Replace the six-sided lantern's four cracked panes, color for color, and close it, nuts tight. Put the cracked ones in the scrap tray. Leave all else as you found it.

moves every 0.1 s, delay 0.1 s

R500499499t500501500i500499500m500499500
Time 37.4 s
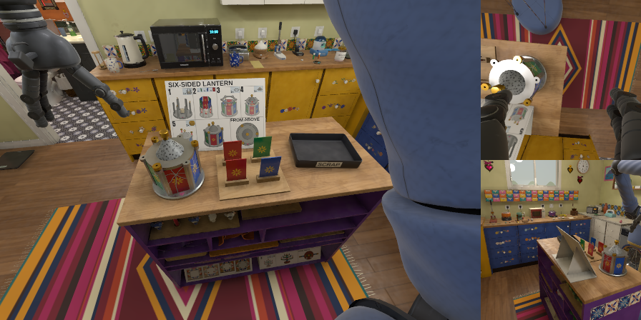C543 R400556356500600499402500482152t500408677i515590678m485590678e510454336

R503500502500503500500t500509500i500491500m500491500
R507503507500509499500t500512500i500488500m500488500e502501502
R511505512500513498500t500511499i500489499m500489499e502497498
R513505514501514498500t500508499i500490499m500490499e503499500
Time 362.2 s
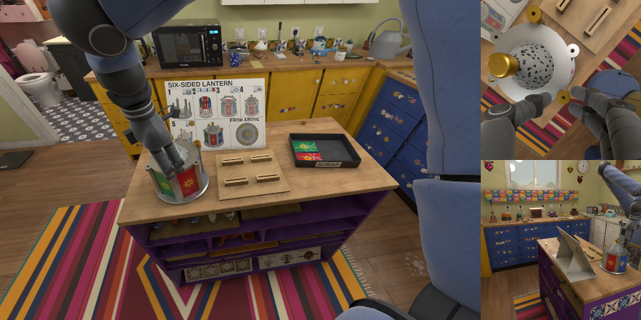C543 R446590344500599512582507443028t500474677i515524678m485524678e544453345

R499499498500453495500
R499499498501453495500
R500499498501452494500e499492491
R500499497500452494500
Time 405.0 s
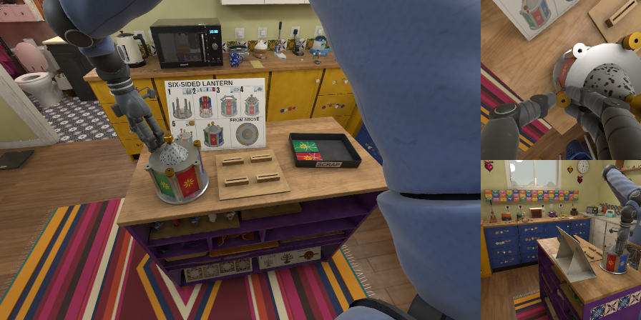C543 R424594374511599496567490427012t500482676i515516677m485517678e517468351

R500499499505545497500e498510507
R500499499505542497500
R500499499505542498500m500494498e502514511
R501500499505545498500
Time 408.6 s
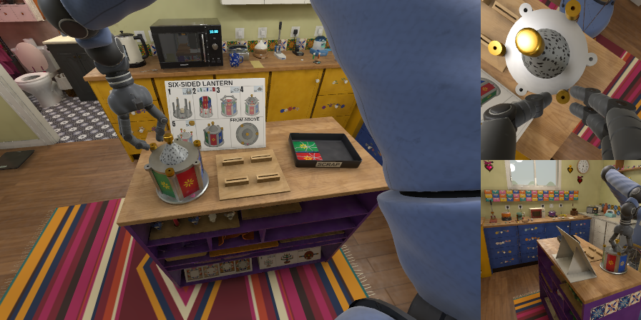C543 R425590374512599495435504424028t500474677i515524678m485525678e518466349

R498499499495451502500
R498499499495450502500
R498498499495451502500e490486484
R498499499495450502500
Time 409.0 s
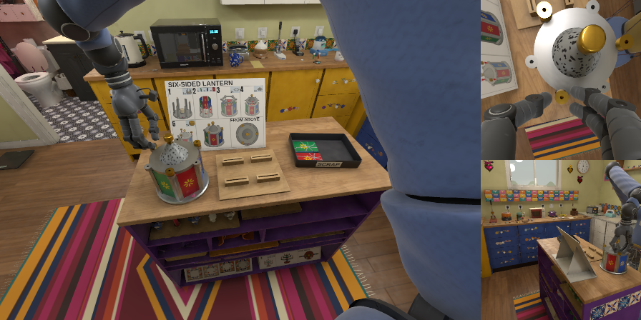C543 R425590374512599496506495400028t500474677i515524678m485525678e514459342

R498499499495448503500e490485481
R499499498494448503500
R499498497494447502500
R499498498495448503500
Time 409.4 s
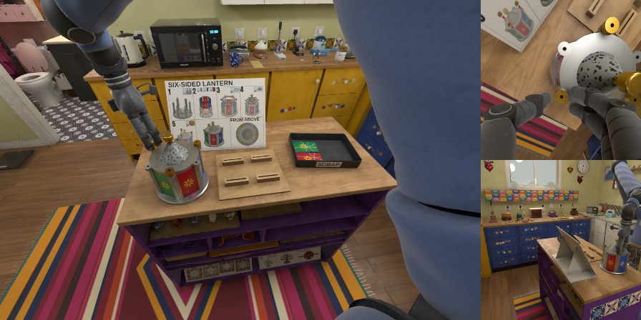C543 R424590374512599496577488437028t500474677i515524678m485525678e509452333

R499499498495448503500e490488480
R499499498494447503500
R499498497494446503500
R500498498495451502500
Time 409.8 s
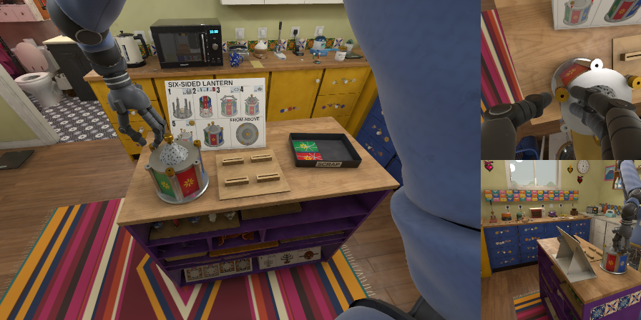C543 R424590373511599496598490515028t500474677i515524678m485525678e505446324

R501499498495458502500
R500499498495460502500e494497494
R500501499496461502500e499501502
R501504499496461502500e502504507
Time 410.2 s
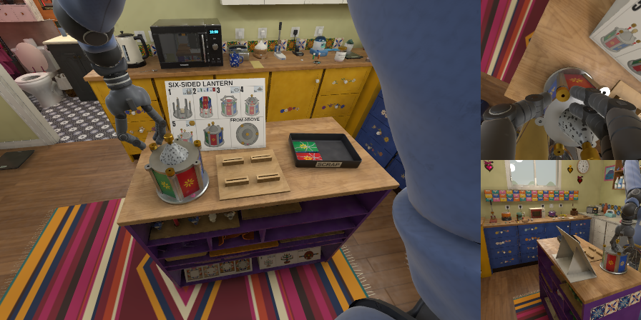C543 R424591373511599496570495571028t500474677i515524678m485525678e502445320

R501506499496461502500e500505506
R501505499496461502500e500505507
R501504498496461502500e497504503
R501503498497469501500e497503502
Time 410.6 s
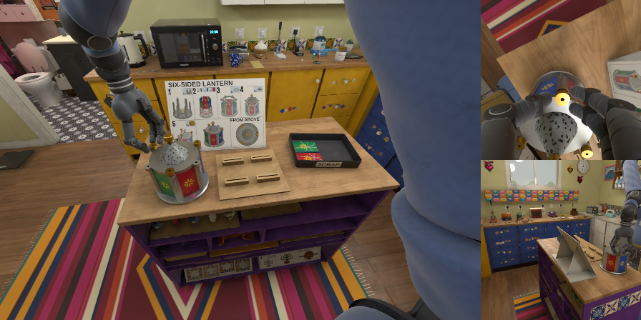C543 R425593373510599495516503599028t500474677i515524678m485525678e502445320

R500501498498485500500
hold
hold
hold
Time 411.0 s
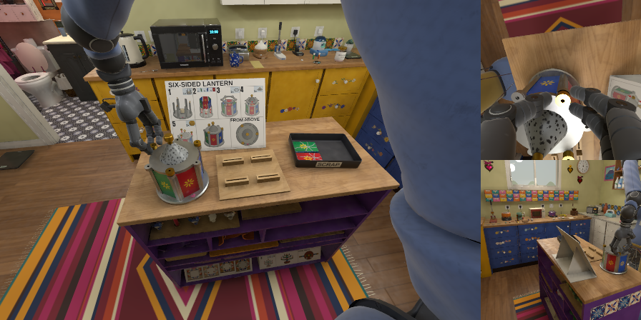C543 R425594373510599495503505600028t500474677i515524678m485525678e502446321

Rt500506500i500496501m500495500
R500499499e504505508
Rt500506500i500496500m500495500e506506512
R500499500501504500500t500502500i500499500m500499500
R499499499503523499500t500506498i500495499m500496499
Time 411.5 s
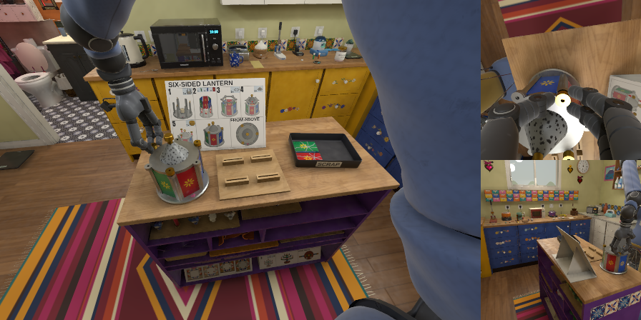C543 R425594373510599495504505600017t500480677i515520678m485520678e504447324

R498500498505543498500t500511495i500492497m500492497
R498500500506551498500i500492497
R498499500506552498500t500508497
R499499501506552498500t500509497i500493498m500493498
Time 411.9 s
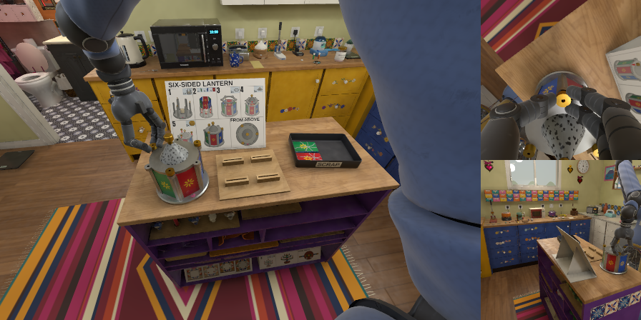C543 R424594373510599496563497578012t500482676i515517677m485518677e509452333

R499499501505552497500t500511496i500492497m500492497
R499499500505552497500i500493498
R499499500506552497500
R500499500506552497500t500509497m500493498
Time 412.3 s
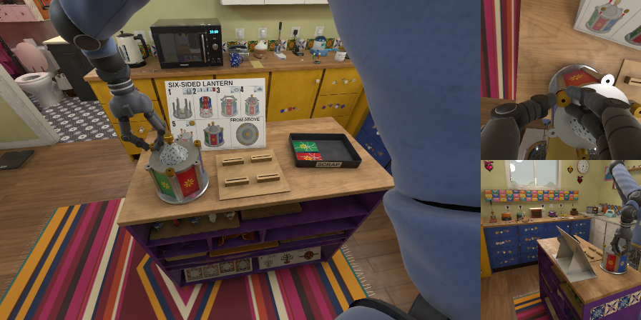C543 R424594373510599496599490507012t500483676i515517677m485517677e514460343

R501499500506550497500t500508497i500494498
R501499500505549497500m500494498e502517515
R501499499505550497500t500507497i500495498
R501499499505549497500t500506498i500496498m500495498e502517514
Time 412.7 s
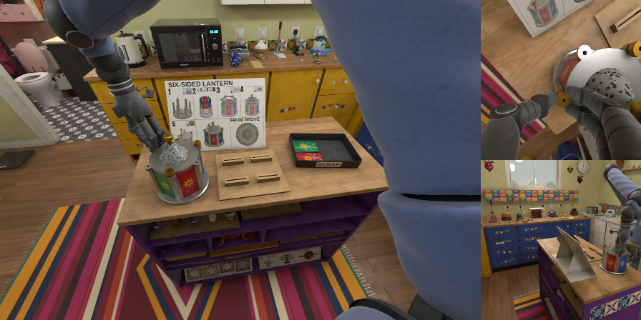C543 R424594374511599496574489434012t500483676i515517678m485517677e517467350

R500499499505545498500m500496499e499510508
R500499499505542498500
R500499498505542497500t500507498m500495499
R500500499505544497500e501516511
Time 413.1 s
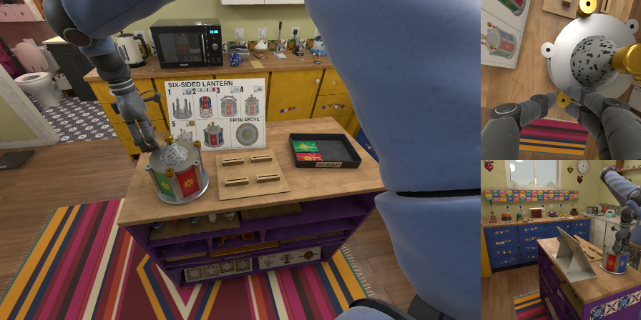C543 R425594374511599496514494401012t500482676i515517677m485517677e519472355

R500499498505547498500
R501499498505548498500
R500500498505548497500t500506498i500497499m500497499e501517510
R500500498505547497500t500505498i500498499
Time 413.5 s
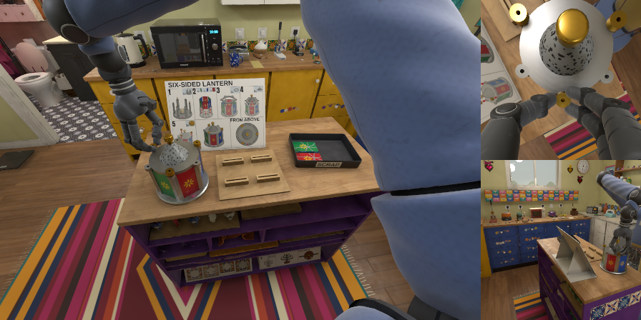C543 R425594374511599495445502417012t500482677i515517677m485517677e521479360

R500499497505547498500m500498499
R500499497505546498500t500505498i500499500e501515509
R499499498504544498500m500498500
R499499498504541498500t500507497i500497499m500496499e498507504
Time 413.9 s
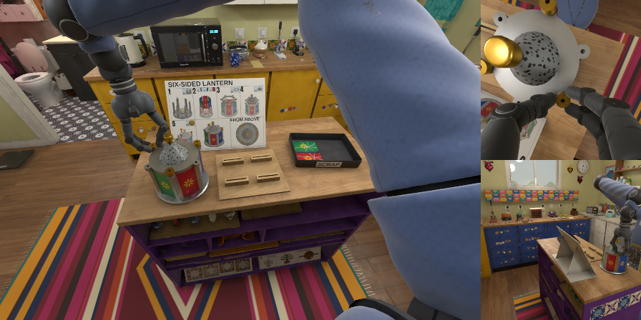C543 R426593373511599495404509474013t500482677i515517677m485518677e523485364

R499500498504540498500e497502501
R499499497505540497500e496494496
R499499498505541498500i500498500e497497497
R498499498505544498500t500508497i500497500m500496499
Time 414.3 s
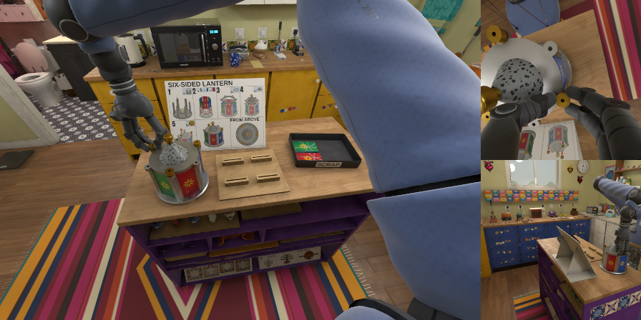C543 R426594373511599495408512536013t500482676i515517677m485517677e523484363

R499499498504544498500e501513507
R499500498503530499500i500497499
Ri500496499m500495499
R499500499500502500500t500503499
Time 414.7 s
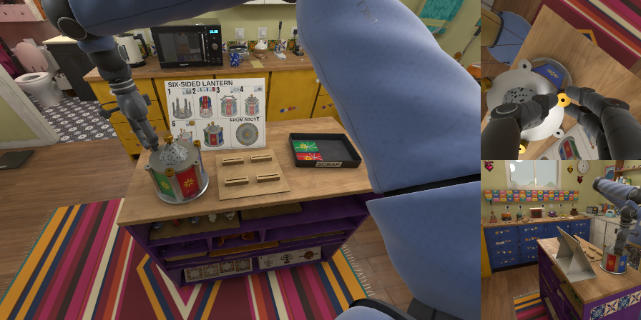C543 R425594372510599495438511578007t500486675i515515677m485516677e523487365

Rt500502500i500499500m500498500
Rt500501500m500499500
R499499499m500499500e497497498
R499498499500498500500t500501500i500500499m500500499e496491494
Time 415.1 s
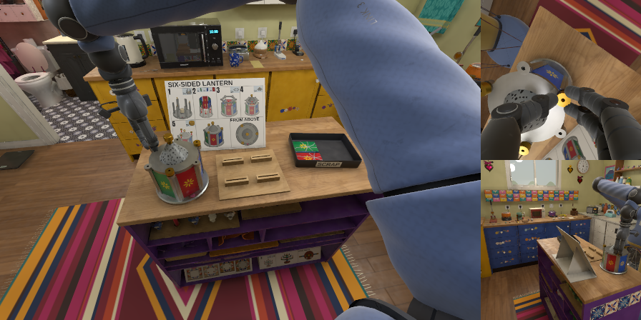C543 R425593373510599494439511579009t500484676i515515677m485516677e523486365

R499497499499486500500t500500499i500502499m500501499e495483489
R500495499497471501500t500499499i500503500m500503500
R500493500496462502500t500497499i500503500m500504500e497484490
R500493500495458502500t500493500i500505500m500506500e497483489
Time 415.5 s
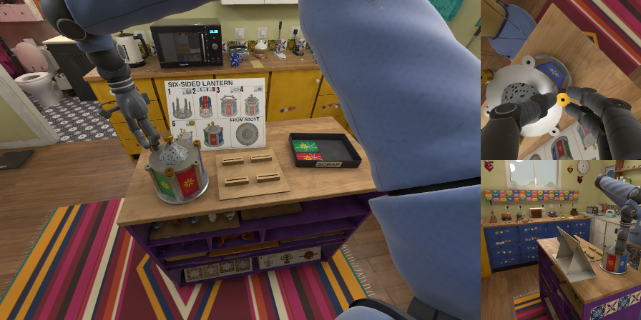C543 R426592373511599494418512556015t500482676i515519677m485519677e522478360

R500492500496456502500i500506501m500506501e495483488
R499494500496454502500t500495501i500504501m500503501e495485488
R499496499495453502500e493486488
R499499500495454502500e493486488
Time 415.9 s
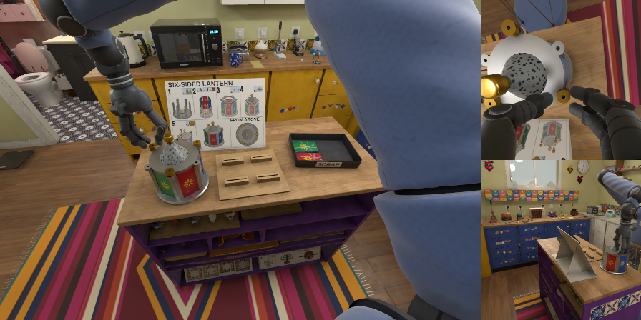C543 R426590373511599495401511489027t500475676i515524678m485525678e520471354

R499499500495457502500
R499499500496460502500
R499499500496459502500e495495494
R498499499495454502500
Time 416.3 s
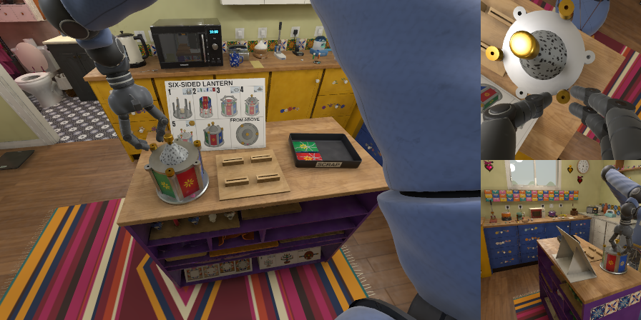C543 R425590374512599495429505430027t500475676i515524678m485524678e518466349

R498499499495451502500
R498498499495450502500e490485483
R498498499495450502500
R498499499495450502500e490485482
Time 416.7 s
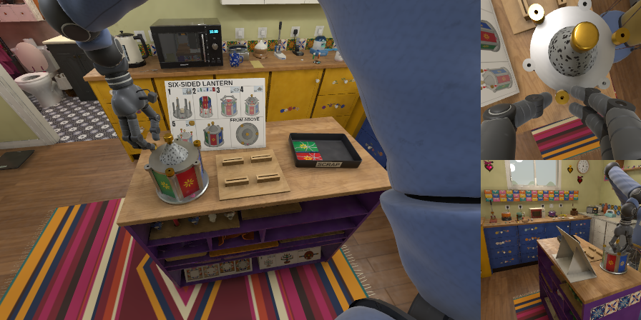C543 R425590374512599496497496400027t500475676i515524678m485524678e514459342

R499499499495449503500
R499499498494448503500
R499499498494448502500e488487480
R498498498495448503500
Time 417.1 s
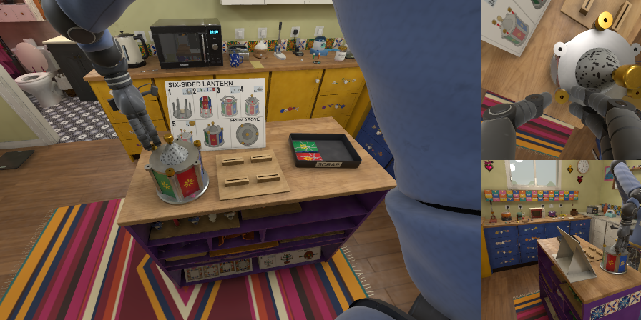C543 R424590374512599496570489429027t500475676i515524678m485524678e509452333

R498498497495448503500
R500499497494447503500e488489480
R500499498494446503500
R500498498495451502500
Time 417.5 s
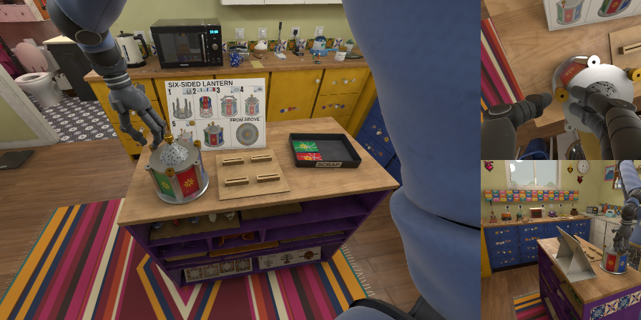C543 R424590373511599496599489504027t500474676i515524678m485524678e504446323

R500498498496458502500
R500499498496460502500e499500499
R501501499496461502500e503504507
R501504499495461502500e502505509
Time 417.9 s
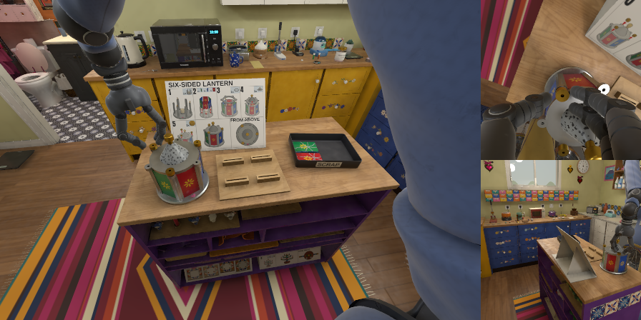C543 R424590373511599496575495566027t500474676i515524678m485524678e502445320

R501505498495462502500e498504504
R501505498496461502500e498504504
R501505498496461502500e498505505
R501504499497469501500e500506508
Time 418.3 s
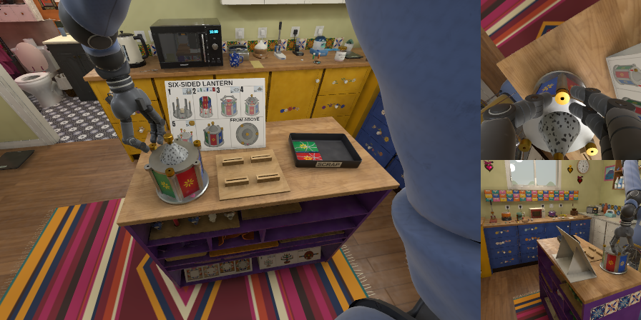C543 R425593373510599495524502597027t500474676i515524678m485524678e502445321

R500501499499485500500e501505508
R499499499500496500500
hold
hold
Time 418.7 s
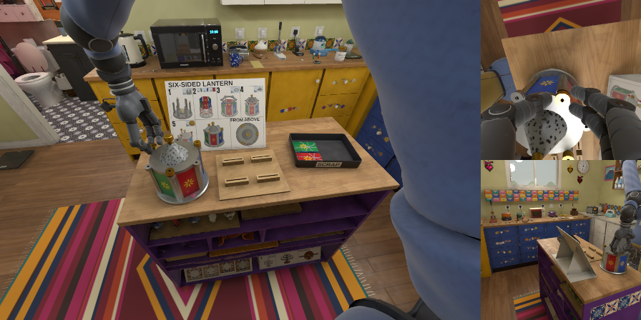C543 R425594373510599495503505600027t500474676i515524678m485524678e502446322

hold
R500499499500501500500t500503500i500496500m500496500
Rt500504500i500495500m500495500e503505508
Rt500504500i500495500m500495500e505507511
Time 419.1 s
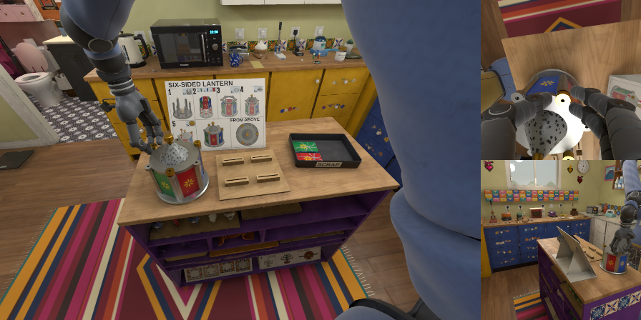C543 R425594373510599495503504600024t500476676i515522678m485523678e503447323

R499499499500504500500t500504500i500495500m500495500
R499499499502523499500t500502499i500497499m500497499
R499499499505542498500t500509497i500492497m500492497
R499499499506551497500t500512495i500491496m500490496
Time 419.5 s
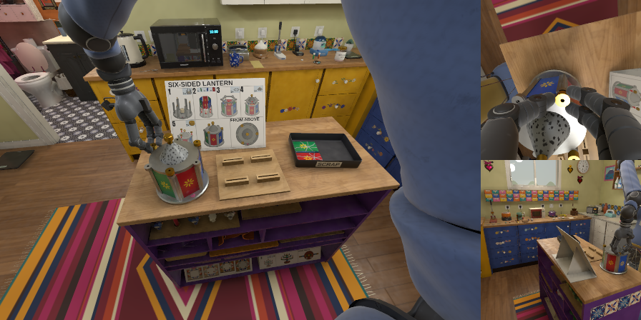C543 R425594373510599495528502596015t500480676i515517678m485518678e507449329

R498499499506553497500t500514495i500490497m500489496
R498499500506552498500t500512496
R499499500506551498500t500511496i500492497
R499499500506552497500t500510497
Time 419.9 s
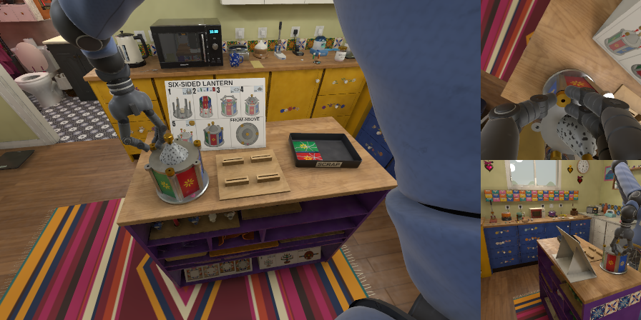C543 R424594373510599496588493546011t500483675i515516678m485517678e513456339

R499499500505553497500t500508497i500493497m500491497
R500499500505552497500i500494497m500492497
R500499499506550497500t500506498i500494498
R500499499506549497500i500495498m500493498e501517515
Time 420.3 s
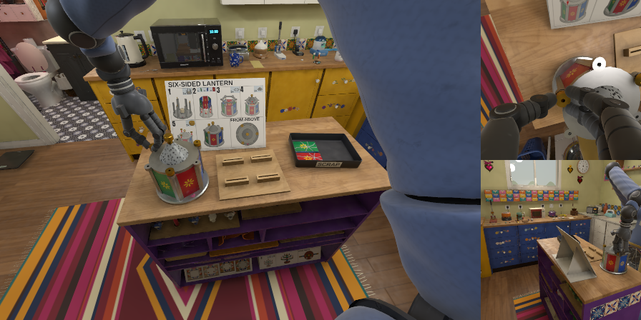C543 R424594374511599496594489467012t500482675i515516677m485517678e516464348

R500499499505550497500t500506498
R500500499505549497500i500495498e500514511
R500500499505545498500t500506498i500496498m500494498e499509506
R500499498505542498500t500505498
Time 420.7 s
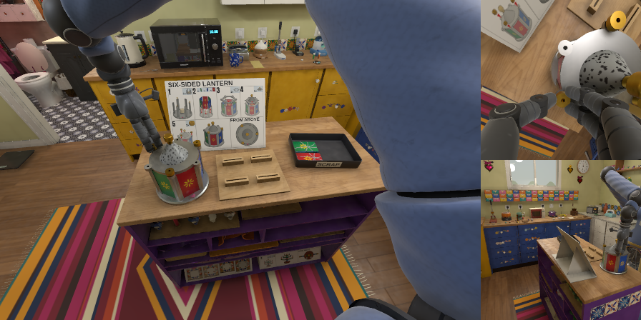C543 R425594374511599496545491411012t500482676i515516677m485517678e518470352

R500499498505542497500m500495498
R500500499505545497500i500497499
R500500499505547498500t500507497i500496499m500495498e502517512
R500500499505547498500t500508497m500494498
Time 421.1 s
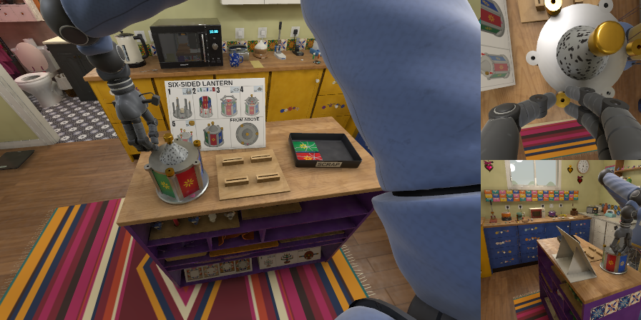C543 R425594374512599496479498402012t500481676i515516677m485517677e520476358

R500499498505548498500i500495498
R500500498505548497500t500509497m500493498e501516510
R500500498505547497500
R499499498505546498500
